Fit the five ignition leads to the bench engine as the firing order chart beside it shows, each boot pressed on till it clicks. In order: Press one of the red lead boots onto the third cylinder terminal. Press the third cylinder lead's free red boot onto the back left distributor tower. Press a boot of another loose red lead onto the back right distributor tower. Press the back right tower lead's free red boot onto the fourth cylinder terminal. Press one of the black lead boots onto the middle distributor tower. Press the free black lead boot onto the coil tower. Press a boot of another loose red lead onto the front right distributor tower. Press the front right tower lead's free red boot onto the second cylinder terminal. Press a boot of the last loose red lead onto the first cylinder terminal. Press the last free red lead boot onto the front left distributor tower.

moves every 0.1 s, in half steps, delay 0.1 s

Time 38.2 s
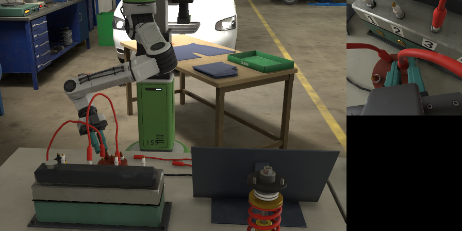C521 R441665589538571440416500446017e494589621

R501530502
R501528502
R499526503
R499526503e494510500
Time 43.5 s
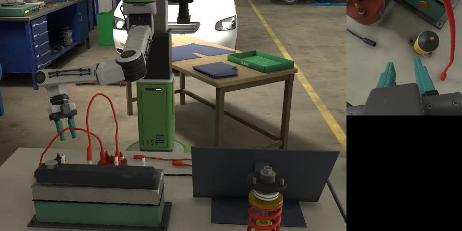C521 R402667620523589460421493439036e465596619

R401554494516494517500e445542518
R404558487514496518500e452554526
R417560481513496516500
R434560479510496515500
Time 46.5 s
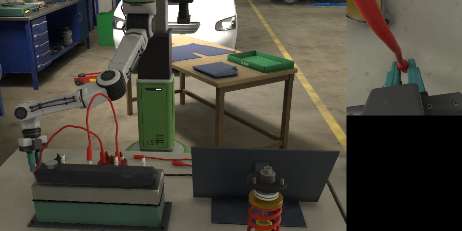C521 R371695613507596473425487435017e446615629

R538418465474520484500e520436468
R546418458472520483500e527432470
R549420455473520485500
R551424449473520485500
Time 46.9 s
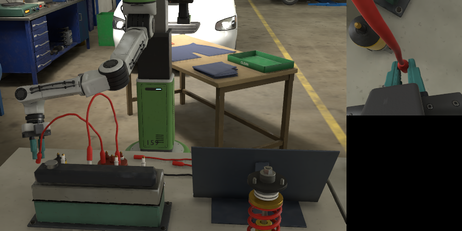C521 R379679606511589455416484448017e451603622

R553426449472520483500
R555430448472520483500e538434483
R558432446473520485500e542428485
R561438443471520486500
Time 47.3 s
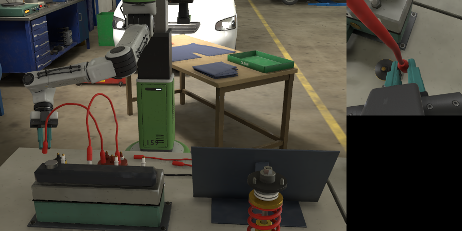C521 R389663595512576436408485465017e459590618

R562444441471522486500
R562452441472522483500
R562458441473520485500e549448500
R553476444475518486500
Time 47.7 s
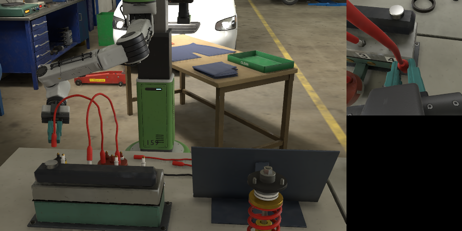C521 R403651583507560420402489483017e471577616

R543492451478514489500
R526504464486510493500
R511510478492506497500
R503508490
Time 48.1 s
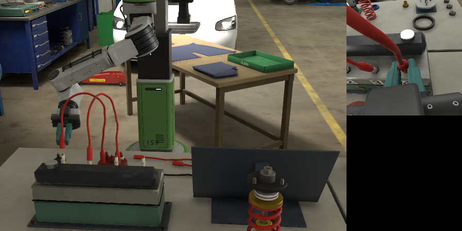C521 R411649572502547412400495495017e477572617

hold
hold
hold
R502504499
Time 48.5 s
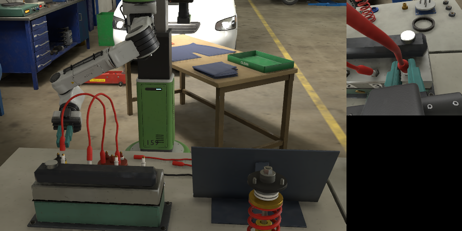C521 R412650571502546411400496496017e477573617

R502510499
R500518496
R500524494e491512499
R499528492
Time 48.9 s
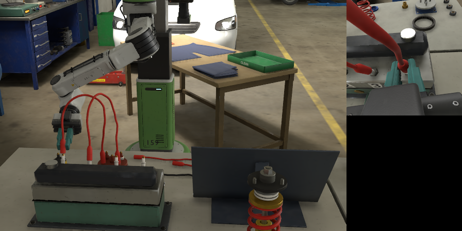C521 R412653570502546411400496496017e477575617

R501528491
R500524494
R500524494
hold
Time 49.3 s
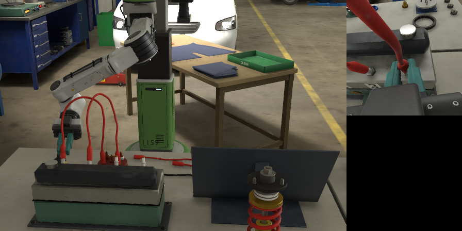C521 R412657569502544410400496496017e476578617

R499516496
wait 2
R499510498
R500506500
R500502500
